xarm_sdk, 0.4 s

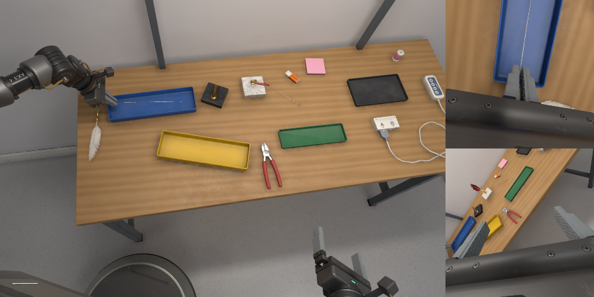R 403 -523 315, 83 5 -56, -19 -92 -36, 110. L 708 250 59, 17 -31 -93, -91 -41 -3, 5. Base. Camera 244 -256 1060, 38 7 -92, 30 -95 5
right.set_servo_cartesian([402.7, -522.6, 314.7, -147.5, -48.6, -37.1])
right.set_gripper_position(850)
left.set_servo_cartesian([707.8, 250.3, 59.3, -178.4, -20.8, -66.6])
left.set_gripper_position(37)
base.move(0.0, 0.0, 0.0)

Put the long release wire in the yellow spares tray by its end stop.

right.set_servo_cartesian([402.2, -522.7, 314.9, -147.5, -48.6, -37.1])
left.set_servo_cartesian([706.6, 244.6, 160.4, -174.1, -20.6, -68.8])
left.set_gripper_position(3)
